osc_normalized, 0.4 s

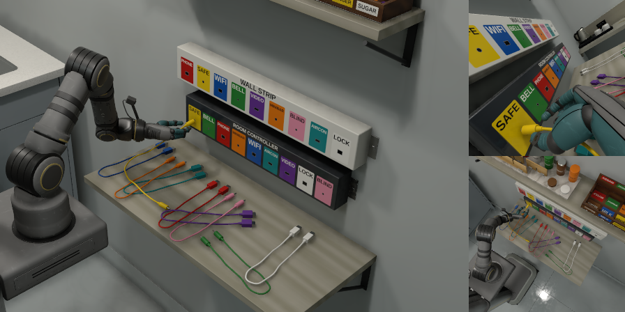R 558 60 136, 99 0 -15, -1 -100 -4, 12, tips 12 22 104, 13 57 105, 6 37 62. Base. Camera -531 -1205 1139, 60 58 -55, 71 -70 3

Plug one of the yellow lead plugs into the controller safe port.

[-0.013, 0.005, -0.008, -0.001, -0.209, 0.007, 0.71, 0.000, 0.000, 0.000, 0.000, 0.000, 0.000, 0.000, 0.000, 0.000, 0.000, 0.000, 0.000]
